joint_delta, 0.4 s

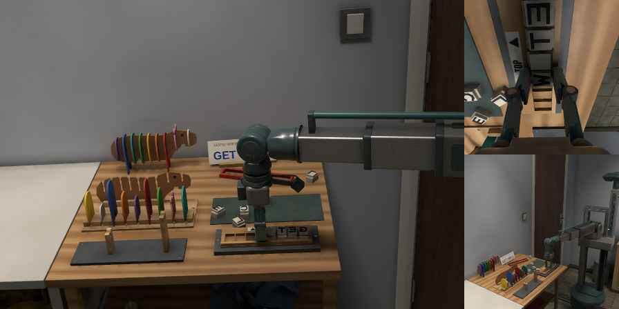R joints 19 87 120 120 0 -87 -15, 712 -224 44, 0 0 -100, 7 100 0, 31. Torso joints 615. Camera 765 1056 891, 0 -89 -45, -100 4 -7

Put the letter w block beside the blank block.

R500496500500500504500469
